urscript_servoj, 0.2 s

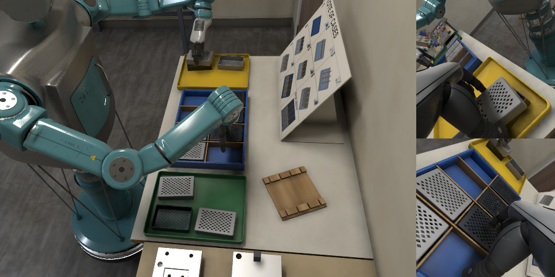R joints 73 15 -51 69 75 -89 -48, 562 -76 58, 0 -17 -99, 0 99 -17, 52, tips 15 1 125, 15 92 125, 6 43 74. L joints 40 56 -19 95 99 -99 -73, 431 338 53, 0 0 -100, 12 99 0, 43, tips 15 -7 124, 15 -86 125, 7 -43 75. Torso joints 267. Base. Camera 647 -716 826, -13 63 -76, 99 11 -8
servoj([1.2817, 0.2705, -0.8903, 1.2052, 1.3054, -1.5572, -0.8346]) # right
rq_move(118) # right
set_thumb([0.015, 0.001, 0.125]) # right
set_index([0.015, 0.092, 0.125]) # right
set_middle([0.006, 0.043, 0.074]) # right
servoj([0.7059, 0.9845, -0.3355, 1.6554, 1.7250, -1.7248, -1.2800]) # left
rq_move(141) # left
set_thumb([0.015, -0.007, 0.124]) # left
set_index([0.015, -0.086, 0.125]) # left
set_middle([0.007, -0.043, 0.075]) # left
set_torso([0.267])
set_base([0.000, 0.000, 0.0000])

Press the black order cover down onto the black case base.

servoj([1.2991, 0.2661, -0.8733, 1.1950, 1.3235, -1.5752, -0.8237]) # right
set_index([0.015, 0.093, 0.125]) # right
servoj([0.7075, 0.9838, -0.3362, 1.6542, 1.7245, -1.7255, -1.2802]) # left
rq_move(154) # left
set_thumb([0.015, -0.011, 0.124]) # left
set_index([0.015, -0.081, 0.125]) # left
set_middle([0.006, -0.043, 0.074]) # left
set_base([0.000, 0.000, -0.0001])
